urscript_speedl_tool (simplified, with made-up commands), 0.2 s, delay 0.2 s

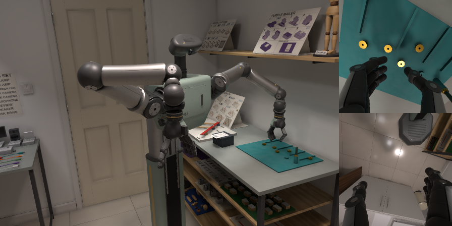R 2 427 917, -1 100 0, 75 1 66, 126, tips 0 -75 145, 23 74 147, 0 74 147, -23 74 147. L 687 702 1725, -3 100 1, 66 3 -75, 38, tips 0 29 145, 23 -27 147, 0 -27 147, -23 -27 147. Base. Camera 800, -1 27 96, 100 5 0

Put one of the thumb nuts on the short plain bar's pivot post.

right: speedl(in_tool([0.004, -0.002, -0.001, 0.00, 0.00, 0.00]), a=5)
right: rq_move(0)
right: set_thumb([0.000, 0.000, 0.000])
right: set_index([0.000, 0.000, 0.000])
right: set_middle([0.000, 0.000, 0.000])
right: set_ring([0.000, 0.000, 0.000])
left: speedl(in_tool([0.046, 0.084, 0.011, -0.04, 0.01, -0.33]), a=5)
left: rq_move(179)
left: set_thumb([0.000, 0.000, 0.000])
left: set_index([0.000, 0.006, 0.000])
left: set_middle([0.000, 0.006, 0.000])
left: set_ring([0.000, 0.000, 0.000])
set_base([0.000, 0.000, 0.00])
